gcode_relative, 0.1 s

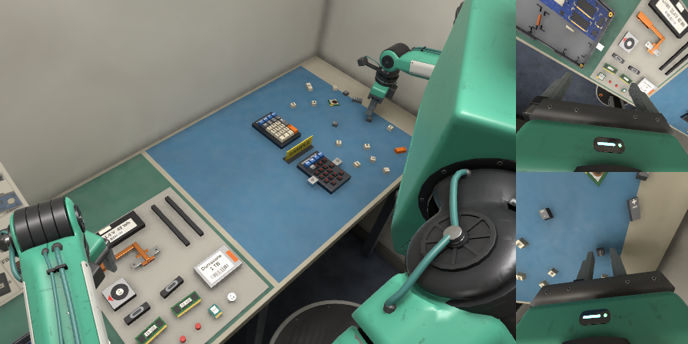R 227 -668 46, 8 -1 -100, -10 -99 0, 30. L 560 309 257, 0 0 -100, 0 -100 0, 110. Base. Camera 214 487 943, 21 -62 -76, -92 -39 6

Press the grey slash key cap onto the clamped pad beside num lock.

T1 G91 G1 X0.0 Y-0.2 Z0.6
